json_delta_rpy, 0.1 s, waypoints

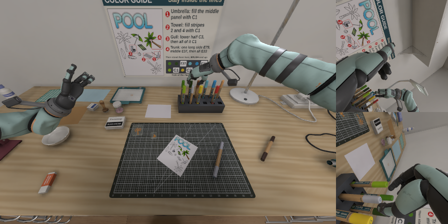R 729 -117 177, 50 2 -87, 6 100 6, 18, tips 13 18 105, 13 61 105, 5 36 62. L 565 240 271, -23 -86 46, -97 18 -15, 0, tips 55 -80 67, 19 -57 83, 5 -59 87. Base. Head 0 23. Camera 275 1 432, 72 0 -69, 0 -100 0

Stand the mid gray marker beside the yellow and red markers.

{"right": {"position": {"x": -81.6, "y": -0.4, "z": -15.4}, "rotation": {"roll": -13.8, "pitch": 2.4, "yaw": 20.7}, "grip": 0.23, "thumb": {"thumb_x": 0.1, "thumb_y": -0.6, "thumb_z": 0.0}, "index": {"index_x": 0.0, "index_y": 0.6, "index_z": 0.0}, "middle": {"middle_x": 0.0, "middle_y": 0.0, "middle_z": 0.4}}, "left": {"position": {"x": 0.2, "y": 0.3, "z": -0.4}, "thumb": {"thumb_x": -0.2, "thumb_y": -0.1, "thumb_z": 0.1}, "index": {"index_x": -0.2, "index_y": -0.6, "index_z": 0.1}, "middle": {"middle_x": 0.0, "middle_y": -0.3, "middle_z": 0.3}}, "base": {"forward": 0.3, "left": 0.3, "turn_left": 0.0}, "head": {"pan": 0.5, "tilt": 0.3}}
